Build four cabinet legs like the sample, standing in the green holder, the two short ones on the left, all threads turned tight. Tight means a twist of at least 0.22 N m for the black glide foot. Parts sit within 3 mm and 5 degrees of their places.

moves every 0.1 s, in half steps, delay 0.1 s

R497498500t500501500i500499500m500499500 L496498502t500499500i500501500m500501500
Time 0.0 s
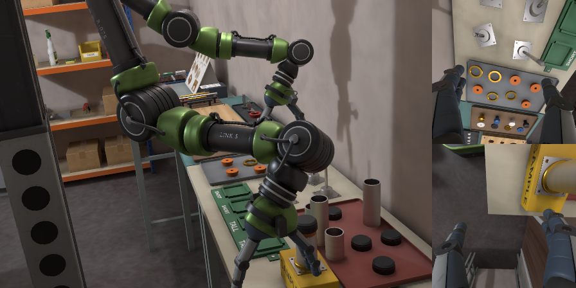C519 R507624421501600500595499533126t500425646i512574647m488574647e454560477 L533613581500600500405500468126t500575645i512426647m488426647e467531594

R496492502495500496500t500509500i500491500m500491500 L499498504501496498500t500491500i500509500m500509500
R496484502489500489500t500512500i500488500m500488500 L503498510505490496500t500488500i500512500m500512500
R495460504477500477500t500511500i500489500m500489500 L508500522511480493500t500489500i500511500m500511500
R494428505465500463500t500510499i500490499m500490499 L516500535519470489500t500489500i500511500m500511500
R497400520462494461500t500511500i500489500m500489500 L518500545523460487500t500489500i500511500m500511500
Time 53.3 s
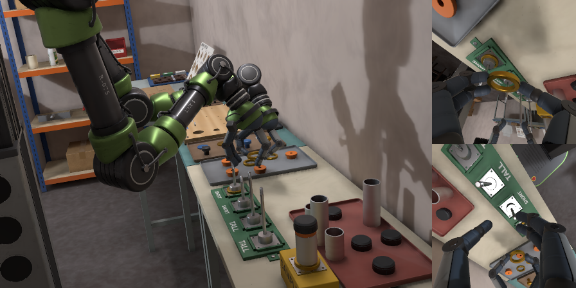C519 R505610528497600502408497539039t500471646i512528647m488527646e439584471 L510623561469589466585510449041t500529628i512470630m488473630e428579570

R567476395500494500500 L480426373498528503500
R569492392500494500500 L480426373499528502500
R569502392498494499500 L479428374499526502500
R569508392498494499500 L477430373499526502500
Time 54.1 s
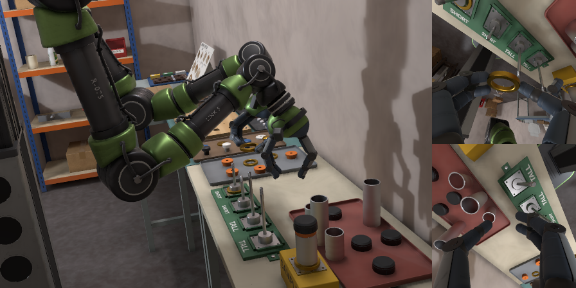C519 R527608495497600501406496533039t500471646i512528647m488527646e441585463 L504603521459588477566511425041t500529628i512470630m488473630e433578557

R570516394500494497500 L488586440499514502500
R568524396500494497500 L494622472
R562536404498494499500 L495636491
R550556422498494499500 L496636499
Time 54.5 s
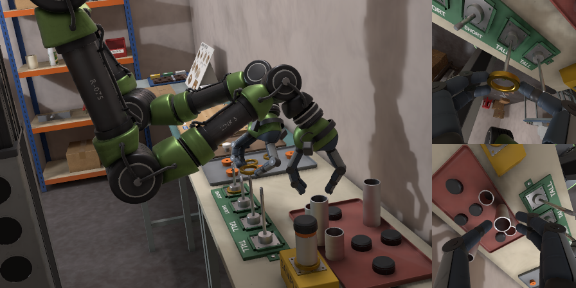C519 R539612478497600501405497529039t500471646i512528647m488527646e445585461 L503615510455587481559513420041t500529628i512470630m488473630e434577553

R533572445 L496626502
R517574468 L497606500
R507564485 L496580502
R500544497 L497552500
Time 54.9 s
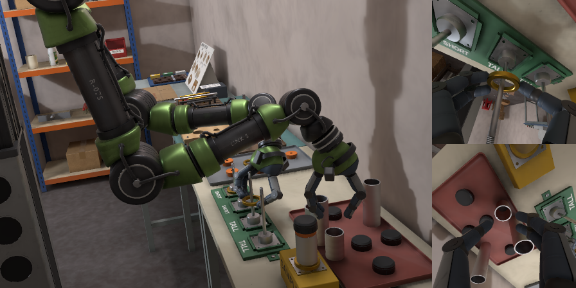C519 R545622469497600501404497527039t500471646i512528647m488527646e446585459 L503635510455587480559512420041t500529628i512470630m488473630e432578553

R497526500 L499530502
L499514502
hold
R499500502
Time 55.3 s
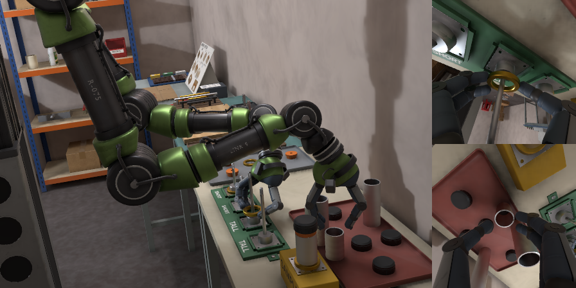C519 R545627469497600501404497527039t500471646i512528647m488527646e445585459 L503640510456587480559512420041t500529628i512470630m488473630e433578553

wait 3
R497498500
Lt500489497i500512495
hold
hold
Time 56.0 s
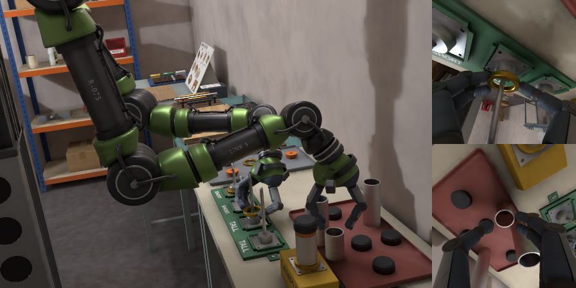C519 R545627469497600501404497528039t500471646i512528647m488527646e445585459 L503641510456588480559512420041t500529628i512470630m488473630e433578553

hold
Li500511496m500509496
hold
R498498503 L498498503t500489496
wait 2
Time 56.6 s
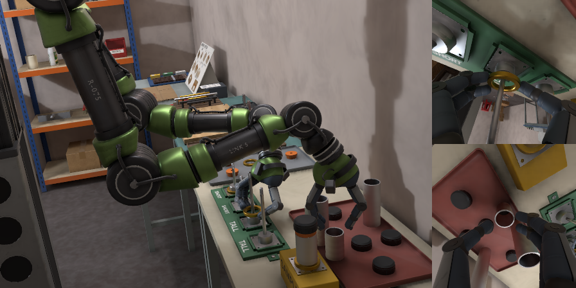C519 R545627469497600501404497528039t500471646i512528647m488527646e445585459 L503641510456588480559512420041t500530629i512471630m488473630e433578553

hold
Rt500499500i500501500m500501500
R496504502t500495500i500505500m500505500 L498502503498500499500
R496512505 L498506503497498498500
R495530504 L498512503
R498544503 L498516503
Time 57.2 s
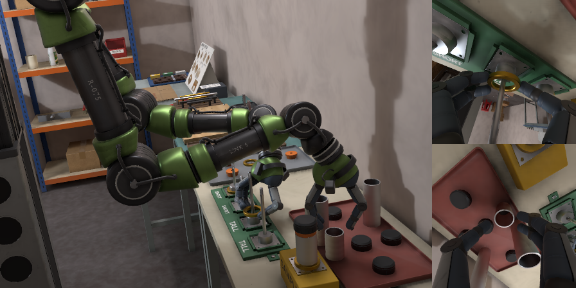C519 R544628469497600501404497528046t500468646i512531647m488531646e445585459 L503641511456588480559511420041t500530629i512471630m488473630e432578553

R496554502 L496518502
R497552500 L499518502
R497542500 L497512500
R497528500 L497508500
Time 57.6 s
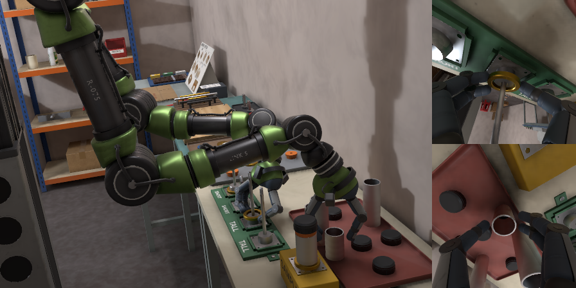C519 R544636469497600501404497528049t500466646i512532647m488532646e444585459 L503644511457588479560510421041t500530629i512471630m488473630e432578553

hold
hold
L499500502
hold
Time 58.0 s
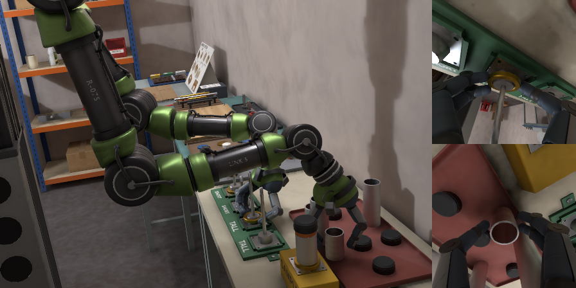C519 R544639469497600501404497528049t500466646i512532647m488532646e444585459 L503645511457588479560510421041t500530629i512471630m488473630e432578553

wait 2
Rt500509500i500491500m500492500 Lt500494498i500505498m500504498
Rt500503500i500498500m500498500 Lt500499500i500501500m500501500
Rt500511497i500491498m500492498 Lt500502500i500499500m500498500
Rt500505500i500494500m500495500 Lt500503501i500498501m500497500
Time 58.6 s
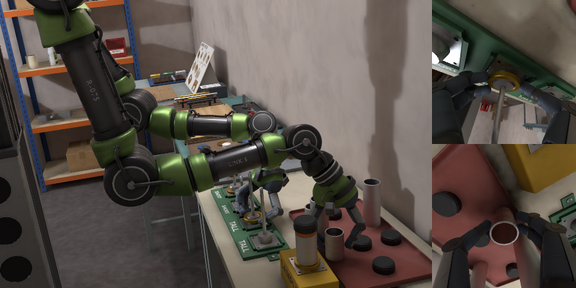C519 R544639469497600501404497528040t500471646i512528647m488528646e444585459 L503645511457588479560510421042t500530629i512470630m488473630e433578553

Ri500495500
Rt500501500i500499500m500500501
Rt500512496i500492497m500494498 Li500499501
R499500502t500521492i500485495m500487496
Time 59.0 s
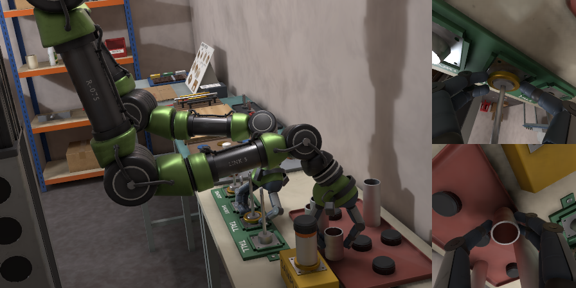C519 R544639469497600501404497528034t500474646i512525647m488525646e444585459 L503645511457588479560510421045t500532629i512469630m488470630e433578553

R499490502t500523490i500482494m500483494 L497492500i500498502
R499474502t500524490i500480493m500481494 L497476500t500502501
R499442502t500523491i500479493 L497448500t500502500
R497406500 L497414500t500500499i500501499m500498500
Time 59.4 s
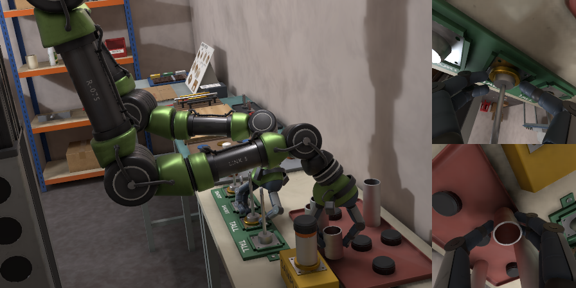C519 R544638469497600501404497528030t500477644i512525646m488525646e444585459 L503644511457588479560510421047t500533630i512468632m488470630e432578553

R497376500 L496386499
R496360502 L494370501i500501499
R488364519 L496364502
R474378546 L499364504t500500501
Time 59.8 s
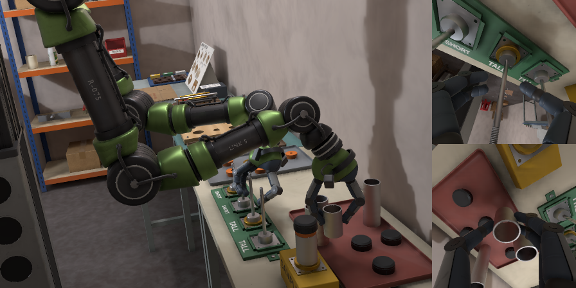C519 R544622469498600501404498528030t500477644i512525646m488525646e446585459 L503629511458588479560510421047t500533629i512468631m488469630e431579554

R457406575 L500376523501500498500
R443436603500500500500 L501398554502502494500
R433464618 L502434588505502491500
R429480627 L504476612505500486500
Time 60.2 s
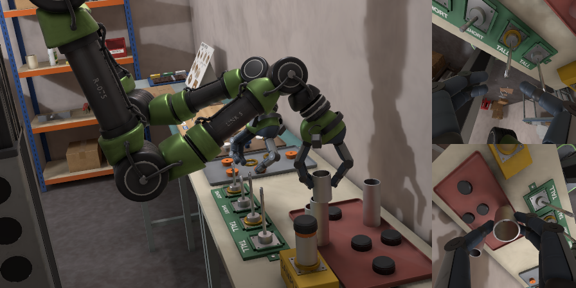C519 R539606479498600501404498527030t500477644i512525646m488525646e448584462 L503609514459589479560510421048t500533630i512468631m488468630e432578554

R428488629 L504512625507500485500
R426492630 L505534628507500485500
R426494630 L505544628508500483500
R428494629 L504548625508500483500
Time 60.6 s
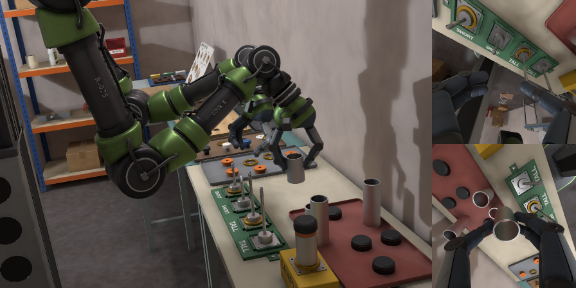C519 R528603499498600500404498527030t500477644i512525646m488525646e445584465 L504608532466592482561507421048t500533630i512468631m488468630e430579560

R428494629 L504550625508500483500
R428492629 L504550625508500483500
R426492627 L504550625506500482500
R426492627 L506550626506500482500
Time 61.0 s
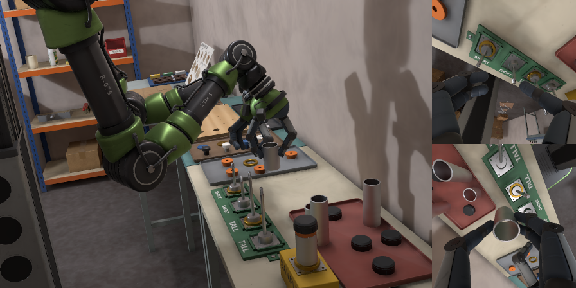C519 R517602519498600500404498527030t500477644i512525646m488525646e444584471 L505616552474595485562505421048t500533630i512468631m488468630e425581565

R427494626 L506550626506500482500
R429494627 L506550626508500483500
R429500627 L504550625508500483500
R429510624t500522492m500480493 L505550623509500482500
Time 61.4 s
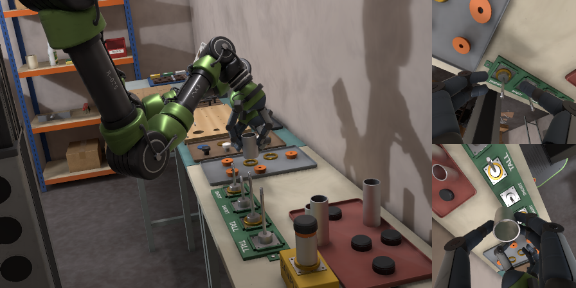C519 R506602539498600500404498527030t500477644i512525646m488525646e445582480 L507624572483598488562501421048t500533630i512468631m488468630e423582569

R438538606501498498500 L505550623509500482500
R454574576 L505550623509500482500
R473606545 L505548621508500483500
R487622520 L506546616508500483500
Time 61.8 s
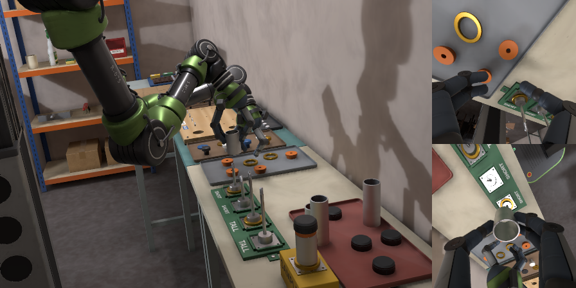C519 R496606558498600500404498527030t500477644i512524646m488525646e444579489 L508632592493599492562498421048t500533630i512468631m488468630e423581574

R494616505 L505540601507500485500
R497596498 L505532582506500489500
R498570496 L502522560505500491500
R498542496 L499514537
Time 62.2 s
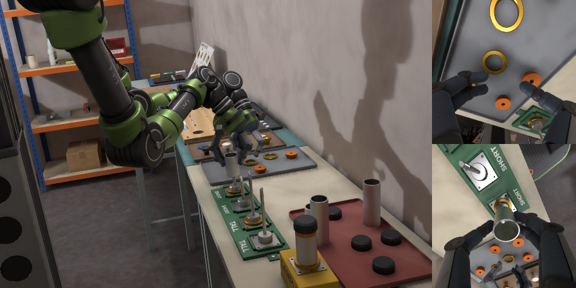C519 R494625560498600500404498527030t500477644i512524646m488525646e442580487 L509639610501600495562495421048t500533630i512468631m488468630e425579580

R500522497 L498506519
hold
hold
R500500497
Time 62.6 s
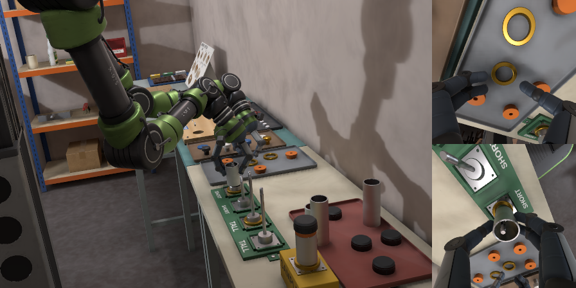C519 R494630560498600501404498527030t500477644i512524646m488525646e442580486 L509641615503600496561495421048t500533630i512468631m488468630e425578582

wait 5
R498498496 L500498497
R499498494 L501498496
hold
hold
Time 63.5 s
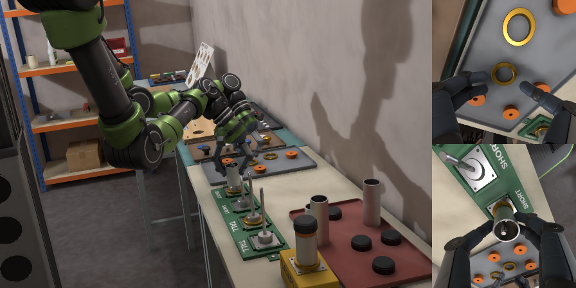C519 R494631560498600501404498527030t500477644i512524646m488525646e442580486 L509641615503600496561495421048t500533630i512468631m488468630e425578582

L498498496
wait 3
R502500497499502502500 L500504497
R505504496500502503500 L500512497
R505510496 L500520497
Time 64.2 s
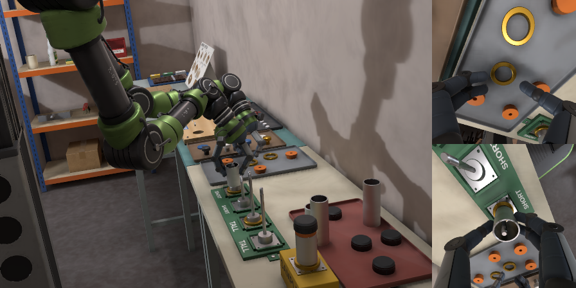C519 R494631560498600501404498527030t500477644i512524646m488525646e442580486 L509641614503600496561495421048t500533630i512468631m488468630e425579582

R502516497 L500526497
R498518499 L500526497
R498518499500500500500 L498524496
R498512499 L500516497
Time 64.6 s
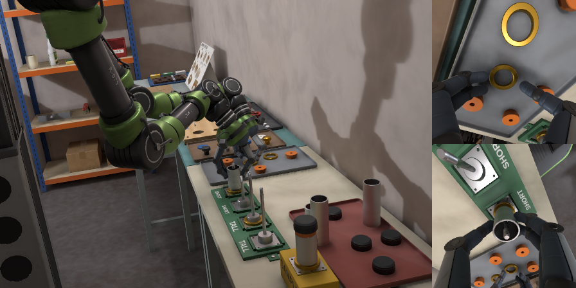C519 R495633560497600501404497528030t500477644i512524646m488525646e443580486 L510645614503600496561495421048t500533630i512468631m488468630e426578582

R498508499 L497510498
L498504499
hold
hold
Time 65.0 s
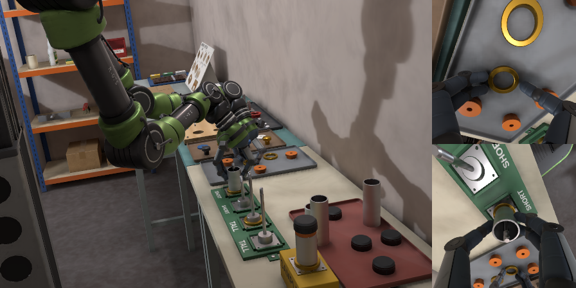C519 R495634560497600501404497528030t500477644i512524646m488524646e443580487 L509648614503600496561495421048t500533630i512468631m488468630e426578583

hold
hold
hold
L500500500
hold
hold
hold
R498498499
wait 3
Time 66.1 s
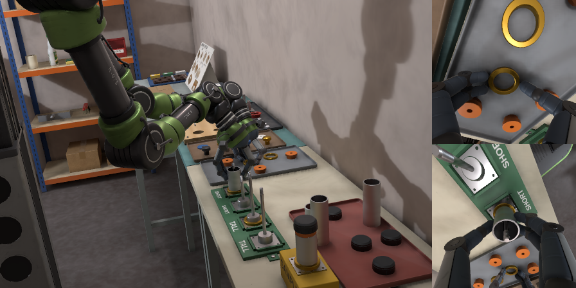C519 R495634560497600501404497528030t500477644i512524646m488524646e443580487 L510648614503600496561495421048t500533630i512468631m488468630e426578583

hold
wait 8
Rt500512496i500489497m500488496 Lt500493500i500508500m500507501
Rt500501500i500499500m500499500 Lt500489500i500512500m500512501
Rt500499500i500501500m500501500 Lt500494500i500504500m500505501
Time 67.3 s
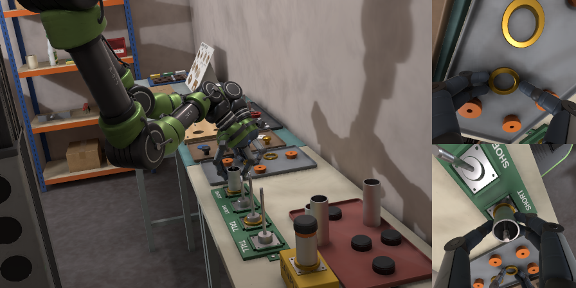C519 R495634560497600501404497528031t500476644i512524646m488524646e443580487 L510648614503600496561495421041t500530630i512472631m488471631e426578583

Rt500498500i500503500m500503500 Lt500498498i500501499m500501499
Rt500497500i500503500m500504500 Lt500498497
Rt500495500i500505500m500505500 Lt500494497i500506498m500505497
Rt500494500i500505500 Lt500493498m500506498
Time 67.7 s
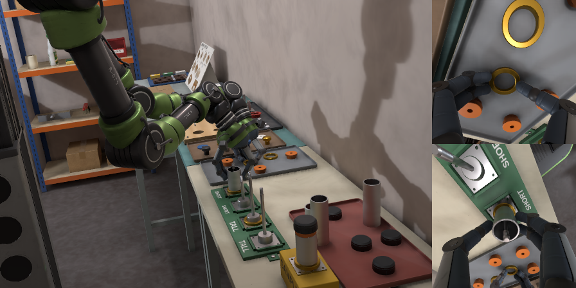C519 R495634560497600501404497528038t500473645i512528646m488528646e443580487 L510648614503600496561495421037t500527629i512473631m488473631e426578583

Rt500495500 Li500507498
Rt500497501m500502501 Lt500492498m500507498
Li500508498
R500494497 Lt500491497m500508498
R500488497
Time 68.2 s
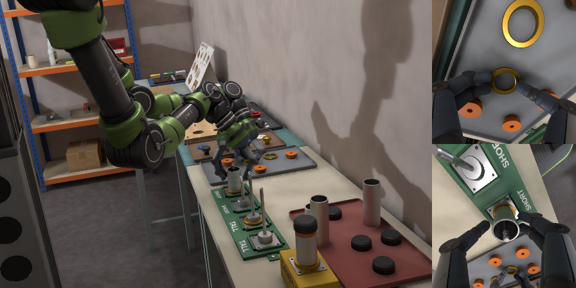C519 R495634560497600501404497528048t500467645i512532646m488532647e443580487 L510648614503600496561495421037t500527629i512473631m488473631e426578583

R500472497 Lt500490496i500509497m500509497
R500448497
R501426496 Lt500488495i500510496
R505412491
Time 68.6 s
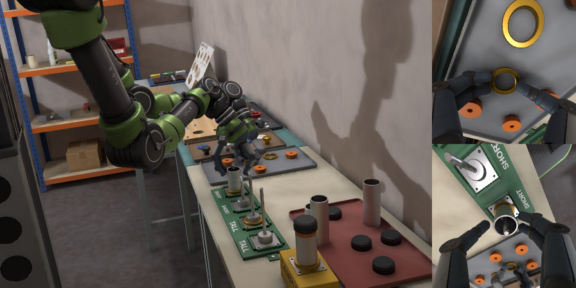C519 R495629560497600501404497528048t500467645i512532646m488532647e443580487 L510648614503600496561495421037t500527629i512473631m488473631e426578583

R514420475500502500500 L500498497t500487495i500511496m500510496
R530444455500504500500
R543472435 L500496497
R552496424499506502500 L500494497
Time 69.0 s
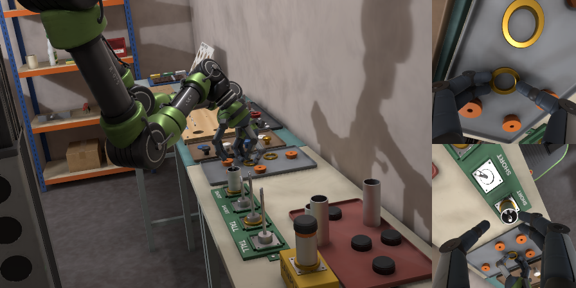C519 R498617556497600501404497529048t500467645i512532646m488532647e444580486 L510648614503600496561495421036t500526629i512473631m488473631e426578583

R554508421500506500500 L500492497
R555514419500506500500 L498490499
R555514419498506499500 L496486492
R555516419498506499500 L494482478501498498500
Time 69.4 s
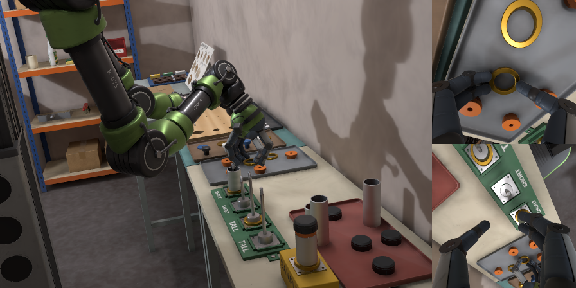C519 R507618544496600501405496531048t500467645i512532646m488532647e444582481 L510647614503600496561495421036t500527630i512473631m488473631e426578583

R555516419498506499500 L492474451500496500500
R555516419501506498500 L489460420500494500500
R555516416501506498500 L485448395500494500500
R555516416501506498500 L481440378500494500500
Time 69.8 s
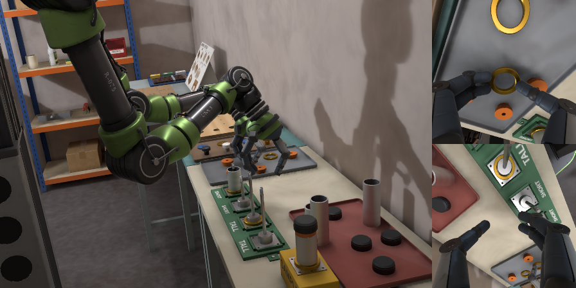C519 R516621532497600501406497535048t500467645i512532646m488532647e445583475 L509643607503600496563495423036t500527630i512473631m488473631e423580579

R555516416 L481438371500494500500
R555516419498506499500 L480438370500492500500
R557516420498506499500 L480438370498492499500
R557516420498506499500 L480438370498492499500
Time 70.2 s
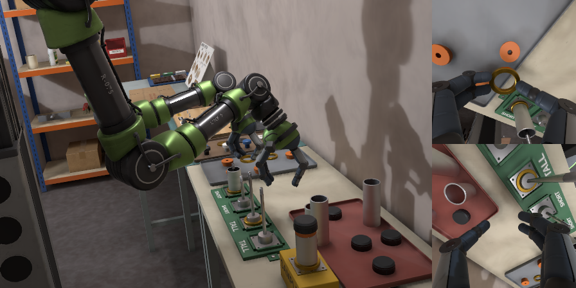C519 R525624519497600501407497537048t500467646i512532646m488532647e445584471 L506633587503600497566496425036t500527630i512473631m488473631e414584570

R554516421500506500500 L481438371498492499500
R552514424 L481438371500492500500
R547512433501504498500 L480438370500492500500
R537510445500504497500 L480436370
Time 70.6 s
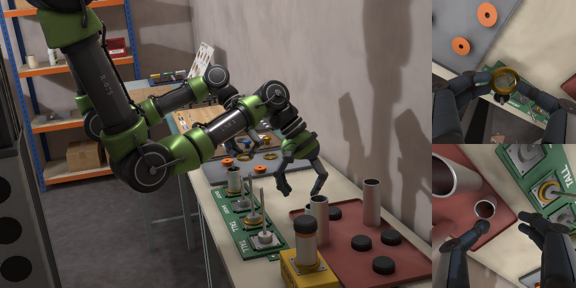C519 R534627507496600501408496540048t500467646i512532646m488532647e447584468 L503624567504600497569496428036t500527630i512473631m488473631e407585564

R526508460 L481440368497494500500
R515504474 L479450367497492500500
L479482380
R502500494 L484536409498494499500
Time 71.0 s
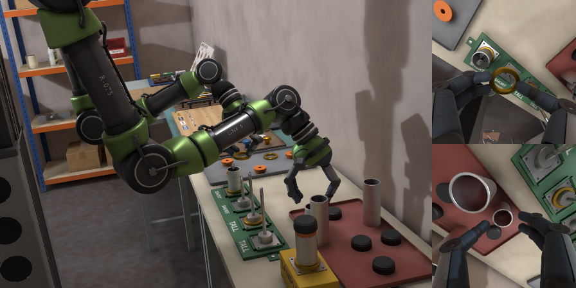C519 R539628500497600501409497541048t500467646i512532646m488532647e449583467 L501615546504600497572496431036t500527630i512473631m488473631e404586561

L489582443
L494612472
L496612489
L497596498
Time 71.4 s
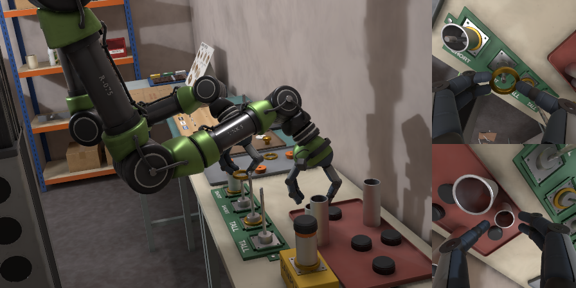C519 R539628500498600501409497541048t500467646i512532646m488532647e449583467 L499627536504600497573495432036t500527630i512473631m488473631e400586560

L497570500
L497546500
L497526500
hold
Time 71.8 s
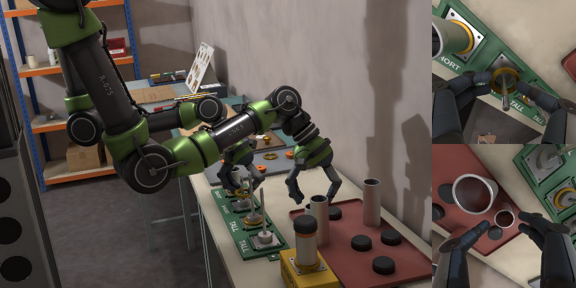C519 R539628500498600501409497541048t500467645i512532646m488532647e449583467 L499638536504600497573495432036t500527630i512473631m488473631e398586561

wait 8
R497498500
hold
hold
R498502503500502500500 L496502499
R498508503 L496506499
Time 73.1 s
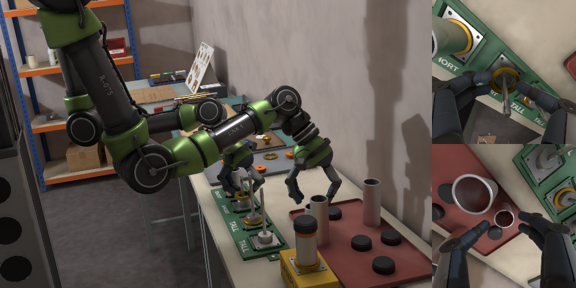C519 R539628500498600501409497541048t500467645i512532646m488532647e449583467 L499639536504600497573495432036t500527630i512473631m488473631e398586561

R498526503 L496516499
R497542500 L496524499
R497552500 L497528500t500486494
R497552500 L497526500
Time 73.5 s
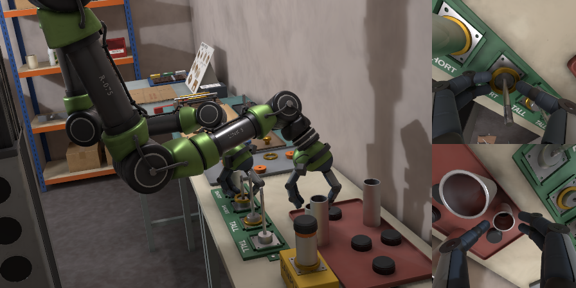C519 R539632500498600501409497542048t500467646i512532646m488532647e449583467 L499642536504600497573495432036t500527630i512473631m488473631e398586561

R497542500 L498520499
R498528499 L498514499
R498514499
R498506499
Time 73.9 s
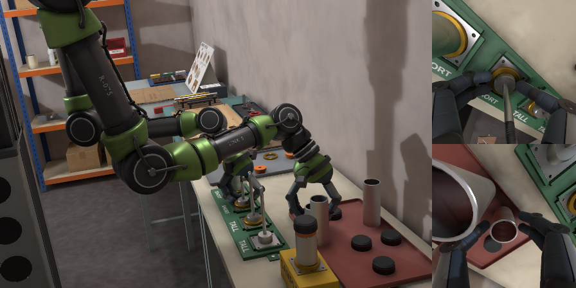C519 R539639500497600501409497542048t500467645i512532646m488532647e448584467 L499645536504600497573495432036t500526630i512473631m488473631e398586561

L497500500
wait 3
Lt500490495i500508497m500508498
Lt500496498i500503499m500503499
Lt500501500i500499500m500499500
Lt500502500i500498500m500498500
